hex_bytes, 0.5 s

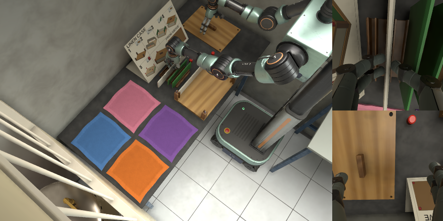R 234 1405 1144, 0 100 0, -62 0 -79, 126, tips 0 -75 146, 12 74 147, -12 74 147. L 2 1489 894, -4 100 4, 79 6 -61, 7, tips 0 13 145, 12 -11 147, -12 -11 147. Base. Camera 2368, -2 93 38, 100 2 0

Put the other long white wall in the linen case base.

800800800800800800000800800800800800800800800800800800800800800800E6B80080E7FD8007F18008007F0800800800800
